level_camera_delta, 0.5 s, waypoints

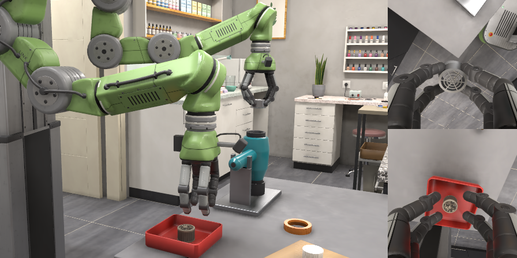R 15 277 785, 0 100 0, -27 0 -96, 33, tips 18 -25 147, 18 24 146, -18 24 147, -18 -25 147. L 202 122 1286, 0 100 0, -99 0 -12, 21, tips 19 19 146, 18 -18 146, -18 -17 146, -18 18 146. Base. Camera 364, 0 16 99, 100 -1 0

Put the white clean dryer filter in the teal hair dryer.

R682500409500500500501t500500500i500500500m500500500r500500500 L501500499500500500485t499491496i502518493m502516494r502481492 B500500500
